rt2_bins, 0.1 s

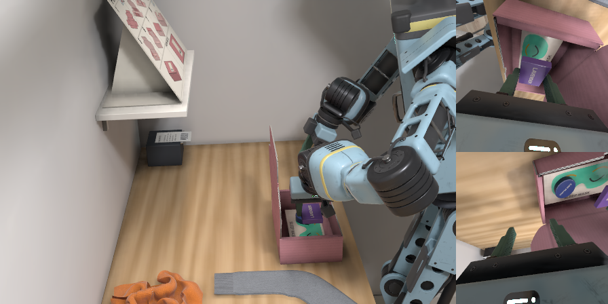R 329 33 925, 45 11 -89, -23 97 0, 70. L 295 223 886, 10 -46 -88, 98 21 0, 49. Base. Camera 189 1580 1716, 20 -88 -44, -98 -20 -5

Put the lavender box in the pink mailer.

0 128 128 128 128 128 128 93 127 129 118 128 128 128 148 128 128 128
